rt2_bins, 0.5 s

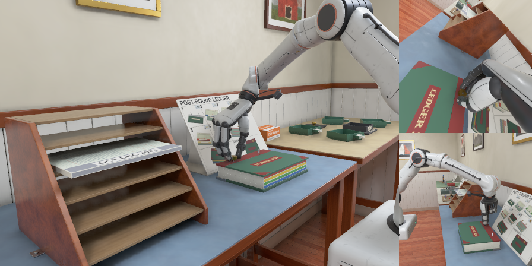R 674 -106 80, 1 0 -100, 18 98 0, 19, tips 23 43 177, 31 87 179, 7 82 178, -14 59 88, -31 58 80. Base. Camera -50 674 351, 74 -65 -18, -66 -75 -2

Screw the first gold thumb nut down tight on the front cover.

0 128 128 128 128 128 128 208 129 113 131 128 138 129 124 134 130 128 128 128 128 128 128 128 128 128
